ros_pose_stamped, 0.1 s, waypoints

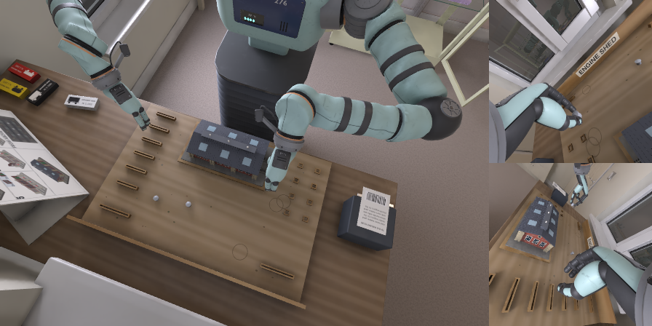R 469 -226 158, 0 0 -100, 50 87 0, 21, tips 12 23 104, 18 56 106, 4 56 105. L 518 148 152, 7 1 -100, -99 -8 -7, 2, tips 13 -30 105, 13 -53 106, 5 -37 58. Base. Camera 747 132 758, -39 -9 -92, -33 94 4
right_pose: {position: {x: 0.4689, y: -0.2261, z: 0.1584}, orientation: {x: 0.258, y: 0.966, z: 0.000, w: 0.001}}
right_gripper: {position: 0.0213}
right_thumb: {thumb_x: 0.0123, thumb_y: 0.0225, thumb_z: 0.1044}
right_index: {index_x: 0.0177, index_y: 0.0565, index_z: 0.1056}
right_middle: {middle_x: 0.0036, middle_y: 0.0565, middle_z: 0.1052}
left_pose: {position: {x: 0.5178, y: 0.1477, z: 0.1523}, orientation: {x: -0.735, y: 0.677, z: -0.022, w: 0.026}}
left_gripper: {position: 0.0023}
left_thumb: {thumb_x: 0.0129, thumb_y: -0.0299, thumb_z: 0.1052}
left_index: {index_x: 0.0132, index_y: -0.0529, index_z: 0.1055}
left_middle: {middle_x: 0.0052, middle_y: -0.0367, middle_z: 0.0578}
base: {forward: 0.0000, left: 0.0000, turn_left: 0.000}

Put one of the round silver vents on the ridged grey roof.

right_pose: {position: {x: 0.4691, y: -0.2263, z: 0.1582}, orientation: {x: 0.255, y: 0.967, z: -0.001, w: 0.001}}
right_gripper: {position: 0.0215}
right_thumb: {thumb_x: 0.0123, thumb_y: 0.0218, thumb_z: 0.1044}
right_index: {index_x: 0.0177, index_y: 0.0562, index_z: 0.1056}
right_middle: {middle_x: 0.0036, middle_y: 0.0562, middle_z: 0.1052}
left_pose: {position: {x: 0.4756, y: 0.1086, z: 0.1508}, orientation: {x: -0.733, y: 0.679, z: -0.020, w: 0.022}}
left_gripper: {position: 0.0000}
left_thumb: {thumb_x: 0.0137, thumb_y: -0.0356, thumb_z: 0.1037}
left_index: {index_x: 0.0138, index_y: -0.0475, index_z: 0.1042}
left_middle: {middle_x: 0.0052, middle_y: -0.0366, middle_z: 0.0584}
base: {forward: 0.0006, left: 0.0000, turn_left: 0.000}
